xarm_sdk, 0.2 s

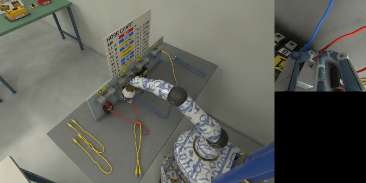R 677 27 67, 22 0 -97, -15 99 -3, 6, tips 0 -14 143, 8 7 142, -3 8 142. Base. Camera 191 523 1042, 38 -48 -79, -79 -62 0
arm.set_servo_cartesian([677.3, 27.0, 66.5, -178.2, 12.9, -171.2])
arm.set_gripper_position(38)
arm.move_thumb(0.0, -14.2, 142.9)
arm.move_index(8.0, 7.2, 142.1)
arm.move_middle(-3.1, 8.0, 141.7)
base.move(0.0, 0.0, 0.0)

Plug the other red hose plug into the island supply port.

arm.set_servo_cartesian([680.3, 27.6, 68.2, -177.9, 16.4, -171.7])
arm.set_gripper_position(32)
arm.move_thumb(0.0, 4.0, 132.2)
arm.move_index(-10.4, -5.4, 127.6)
arm.move_middle(12.1, -7.2, 127.2)
base.move(-0.1, 0.0, 0.0)
